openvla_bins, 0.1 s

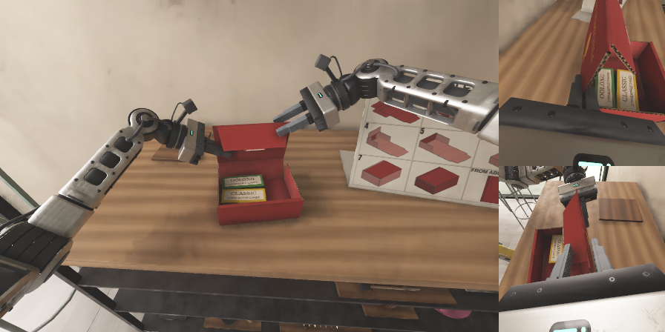R 76 -100 477, -86 40 33, -11 -76 64, 33. L -63 -39 539, 85 25 47, 12 77 -63, 3. Base. Head 0 39. Camera 1265, 0 -78 -63

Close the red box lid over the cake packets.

128 130 132 128 128 128 34 128 128 128 128 128 128 1 128 128 128 128 128
